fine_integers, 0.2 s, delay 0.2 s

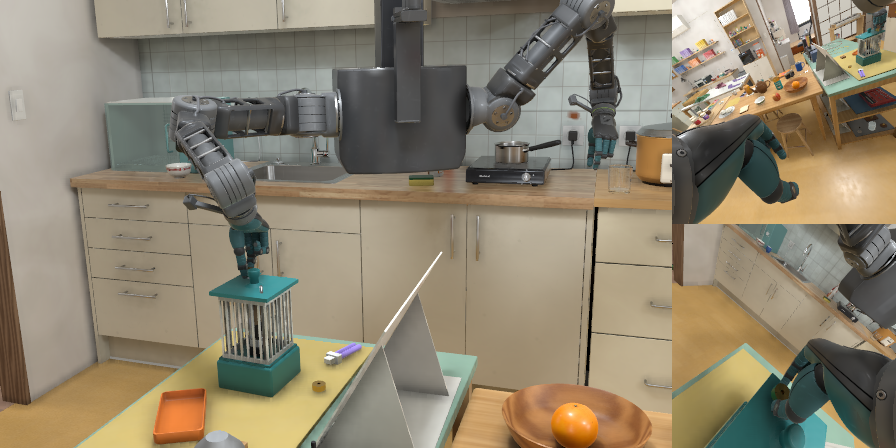R 457 -402 232, -1 1 -100, -95 30 1, 11, tips 16 28 124, 15 65 125, 6 43 73, -10 40 65. L -18 546 332, -2 -17 -98, -99 17 0, 23, tips 15 -20 124, 15 -73 125, 7 -43 74, -10 -40 66. Base. Camera 1830 -353 644, -97 9 -23, 10 99 -3
45696,-40236,23199,18497,-25342,-162,1099,1551,2824,12412,1532,6517,12533,645,4331,7305,-990,4042,6489,-1754,54566,33182,19394,-22968,1744,2323,1499,-1993,12441,1523,-7297,12536,658,-4335,7361,-983,-4036,6601,0,0,0

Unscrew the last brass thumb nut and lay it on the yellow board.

45703,-40359,23194,27687,-14869,-154,0,1546,3506,12224,1626,5738,12340,648,4332,6891,-989,4043,6078,-1730,54571,33191,19396,-22970,1747,2339,1460,-1978,12443,1513,-7310,12485,657,-4318,7317,-1037,-4012,6567,-3,-5,-3
